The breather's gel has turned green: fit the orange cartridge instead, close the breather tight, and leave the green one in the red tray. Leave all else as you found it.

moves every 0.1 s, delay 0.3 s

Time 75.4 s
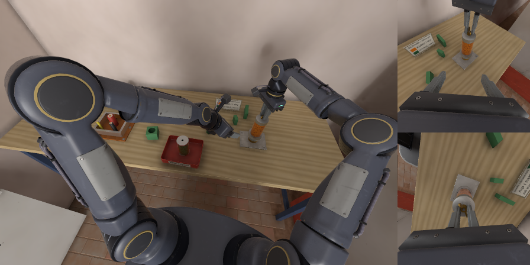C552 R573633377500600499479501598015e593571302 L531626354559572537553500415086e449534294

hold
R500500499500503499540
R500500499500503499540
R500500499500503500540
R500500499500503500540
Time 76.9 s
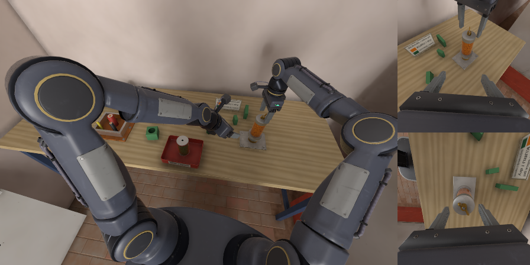C552 R573631377500600499501501600070e593570301 L531626354559572536553500415086e449534294

R529476480514500498500e523477453
R529480480515500498500
R527482481514500498500
R521486485510500499500
R514490490507500499500
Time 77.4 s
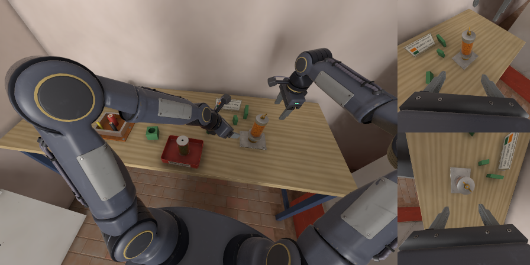C552 R585616369503598519501481598070e600559285 L531626354559572536553500415086e449534295

R506494495
hold
R500499499
hold
hold
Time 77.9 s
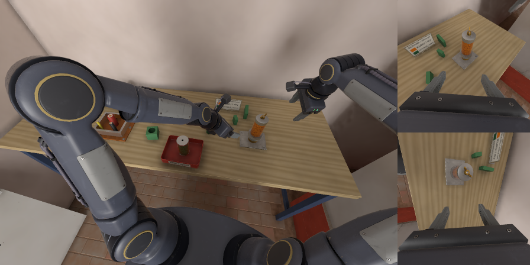C552 R593610364505594533501467595070e603551268 L531626355559572536553500415086e449534295

hold
hold
hold
hold
hold
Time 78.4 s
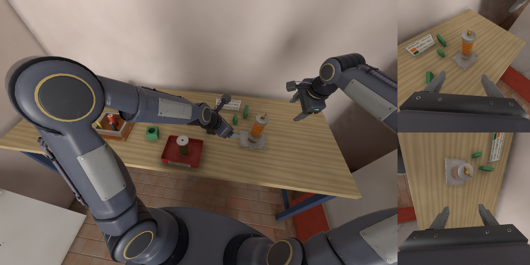C552 R593610364505595532501468595070e603551268 L531626355559572537553500415086e449534295

hold
hold
hold
hold
hold
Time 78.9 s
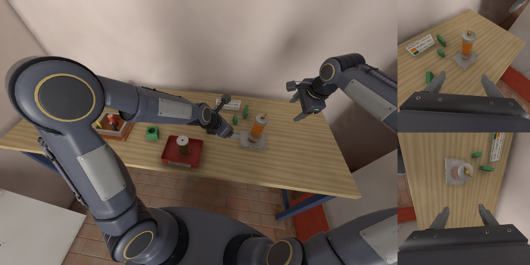C552 R593610364505595532501468595070e603551268 L531626354559572537553500415086e449534295

done
